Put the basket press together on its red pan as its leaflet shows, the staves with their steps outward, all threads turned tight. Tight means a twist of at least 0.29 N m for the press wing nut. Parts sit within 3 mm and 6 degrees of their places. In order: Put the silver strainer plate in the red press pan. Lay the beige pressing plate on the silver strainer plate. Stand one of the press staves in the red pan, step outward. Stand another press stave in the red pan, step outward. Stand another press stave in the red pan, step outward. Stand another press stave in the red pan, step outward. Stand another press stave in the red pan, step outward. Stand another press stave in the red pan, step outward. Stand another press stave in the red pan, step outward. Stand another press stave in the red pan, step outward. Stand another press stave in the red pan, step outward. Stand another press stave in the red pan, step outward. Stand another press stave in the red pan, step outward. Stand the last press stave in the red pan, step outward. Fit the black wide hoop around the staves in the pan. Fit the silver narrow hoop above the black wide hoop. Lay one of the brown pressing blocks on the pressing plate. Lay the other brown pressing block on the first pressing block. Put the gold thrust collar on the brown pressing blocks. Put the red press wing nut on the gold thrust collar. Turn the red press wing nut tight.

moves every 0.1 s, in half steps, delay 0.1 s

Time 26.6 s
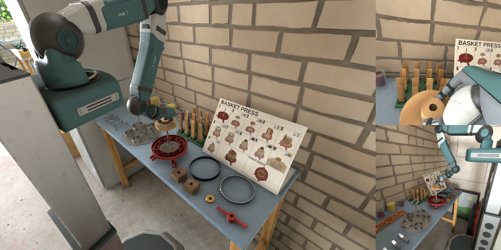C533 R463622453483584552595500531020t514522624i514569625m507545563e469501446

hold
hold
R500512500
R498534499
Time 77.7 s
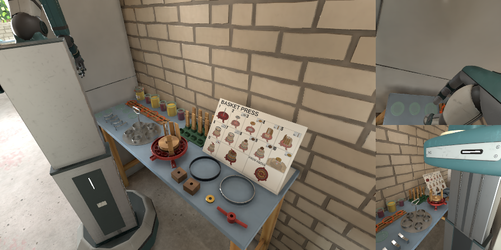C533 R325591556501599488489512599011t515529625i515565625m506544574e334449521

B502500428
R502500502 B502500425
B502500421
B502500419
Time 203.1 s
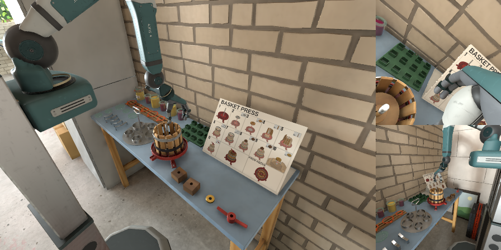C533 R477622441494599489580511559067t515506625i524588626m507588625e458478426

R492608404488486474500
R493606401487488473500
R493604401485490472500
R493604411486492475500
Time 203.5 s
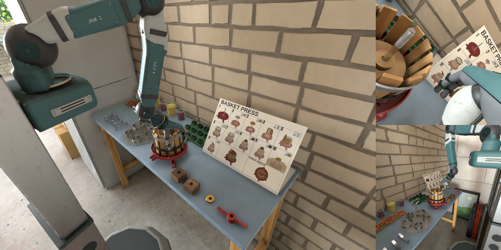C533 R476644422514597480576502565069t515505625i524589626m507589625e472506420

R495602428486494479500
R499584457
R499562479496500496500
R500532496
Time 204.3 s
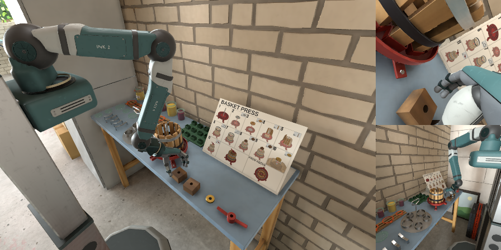C533 R476663411523594474575500567069t515505625i524589626m507589625e475530413

R502528501498498499500t500504500i500497500m500495500
R502534501
R502528501i500497500m500495500
R500518500t500503500i500496500m500495500
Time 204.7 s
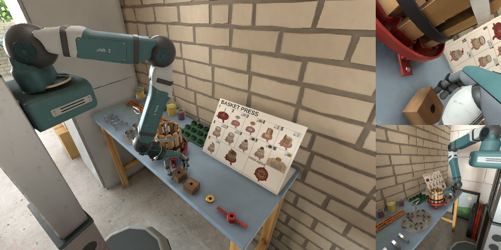C533 R476669412524593474574500567062t515508625i524586626m507584625e474535412

Rt500503500m500495500
Rt500503500i500496500m500495500
Rt500503500i500496500m500495500
Rt500504500i500496500m500495500
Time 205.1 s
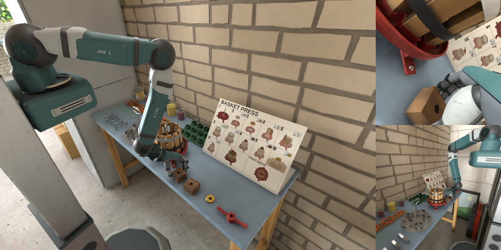C533 R476669412524593474574500567054t515511625i524581626m507579625e474536412

Rt500499500i500495500m500501500
Ri500494500m500501500
Ri500497500
Rt500505499m500497499
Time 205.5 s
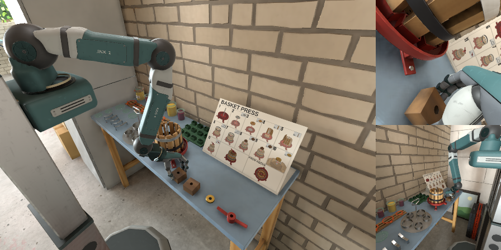C533 R476669412524593474574500567053t515510625i524577626m507579625e474536412

Rt501509499i499499499m500495499
Ri499498499
Rt501508500i499496500m500496500
Rt500507500i500495500
R500496500
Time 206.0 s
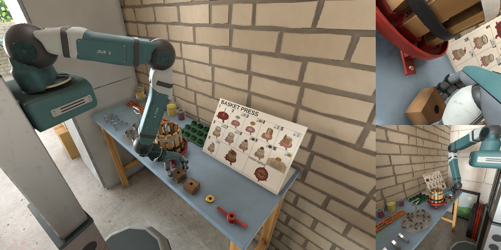C533 R476669412524593474574500567050t515512624i524578626m507577625e474536412

R500478500i500496499m500496499
R499458502
R497436505500498500500
R494418513500496500500
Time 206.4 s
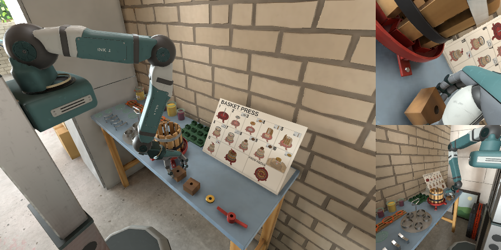C533 R476664412524594474574500567050t515512624i524577625m507577625e475529413

R488400528501492498500
R483390543503486499500
R480382553502484501500
R478384558502482501500
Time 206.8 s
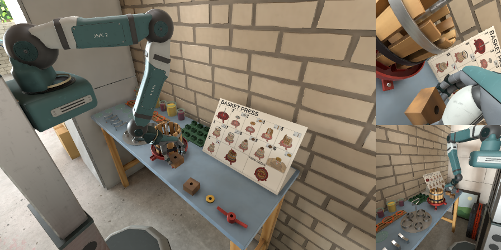C533 R473643418526594477569499573050t515511625i524577625m507576625e471507421

R474394570502476501500
R470406583500472500500
R466420595500466500500
R465434603498464499500
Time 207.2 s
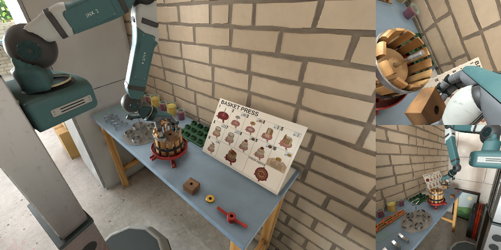C533 R468622433530594482555499584050t515511625i524577625m507576625e458484431

R465454601498466499500
R470476592498470499500
R479508561499482502500
R488530530499492502500
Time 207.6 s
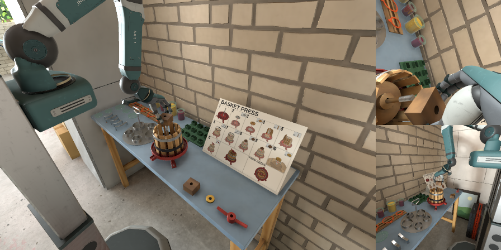C533 R462614452534593488535500594050t515511625i524577625m507576625e446477439

R496526509
R498510504
hold
hold
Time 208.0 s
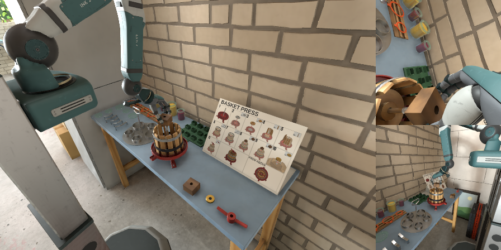C533 R462618454533593488533500594050t515511625i524577625m507576625e447480441

R499504502501498498500
R501508503500496496500
R502510501498494495500
R500508500
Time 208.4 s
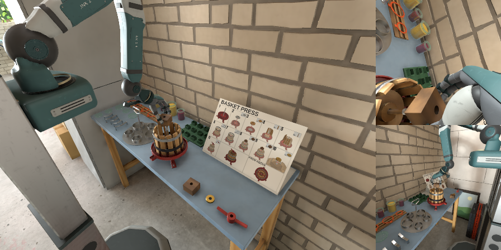C533 R462619455535593489531500595050t515511625i524577625m507576625e447482442

R500506500
R500508500
R500512500
R500512500
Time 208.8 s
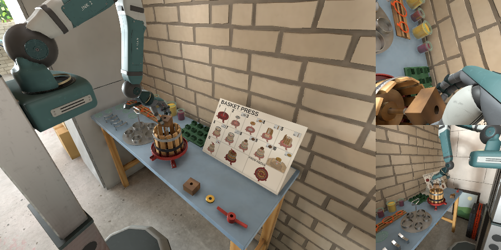C533 R462621455537592489530500595050t515511625i524577625m507576625e448484443

R500508500
hold
hold
hold
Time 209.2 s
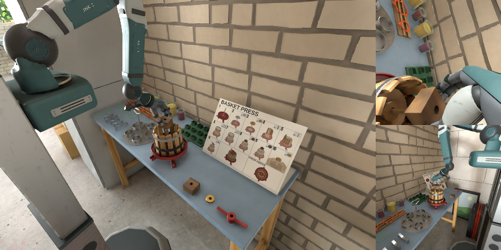C533 R462622455536592489530500595050t515511625i524577625m507576625e448485444

R500516500500504504500
R503534499503512508500
R505540498507522517500
R507534499511532523500
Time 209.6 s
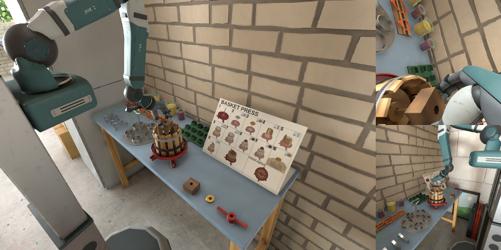C533 R462628454530595488538500593050t515511625i524577625m507576625e450490444

R505530498516540526500
R504530497520542523500
R504532496523538516500
R503534495522532511500
